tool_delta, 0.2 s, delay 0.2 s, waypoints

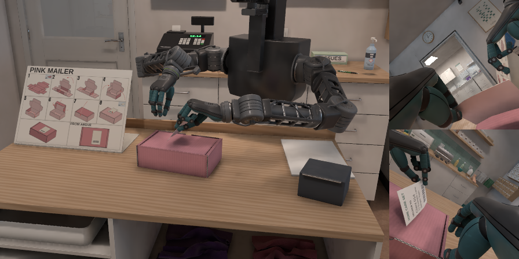R -113 406 1291, -12 97 -23, -43 -26 -86, 30, tips 15 24 124, 24 69 125, 6 69 125, -10 40 66. L -46 399 1127, -72 69 0, 69 72 -3, 0, tips 16 -40 124, 17 -51 125, 6 -45 63, -11 -44 55. Base. Camera 547, 0 34 94, 100 0 0

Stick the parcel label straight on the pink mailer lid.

R500500500500500500501t500500500i499500499m500501500r500500499 L503500505501497495500t502494498i501507497m500500500r500500500 B500501500
